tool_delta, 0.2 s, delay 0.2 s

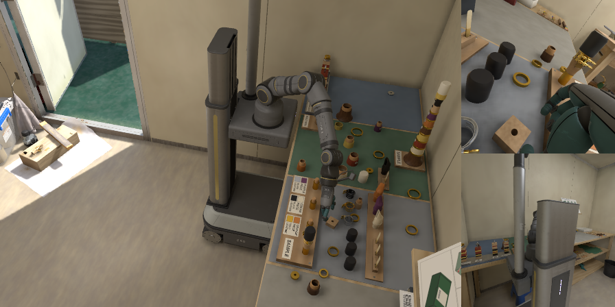R 377 1272 969, 24 96 -14, -50 0 -87, 29, tips 13 11 91, 13 68 92, 5 36 62. Base. Camera 1318, 0 70 71, 100 -1 0

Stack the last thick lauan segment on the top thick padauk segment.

R505499525500500500499t500500500i500500500m500500500 B500500500
